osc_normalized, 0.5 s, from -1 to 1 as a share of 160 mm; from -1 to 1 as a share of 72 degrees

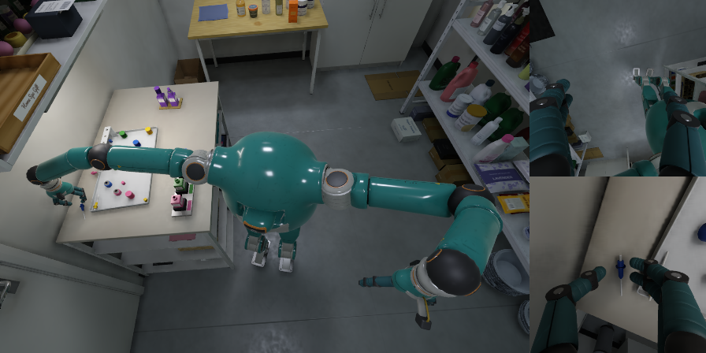R 170 -870 904, 1 -15 -99, -68 73 -11, 33, tips 0 -25 145, 12 24 147, -12 25 147. L 308 388 1193, 0 0 -100, 0 -100 0, 126, tips 0 75 145, 12 -74 147, -12 -74 147. Base. Camera 448 125 1874, -50 -16 -85, -22 97 -5

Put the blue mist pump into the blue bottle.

[0.024, 0.019, -0.162, 0.036, -0.076, -0.020, 0.56, 0.000, 0.016, -0.003, 0.000, -0.020, -0.003, 0.000, -0.025, -0.003, 0.000, 0.000, 0.000, 0.000, 0.000, 0.000, -1.00, 0.000, 0.000, 0.000, 0.000, 0.000, 0.000, 0.000, 0.000, 0.000, 0.000, 0.000, 0.000]
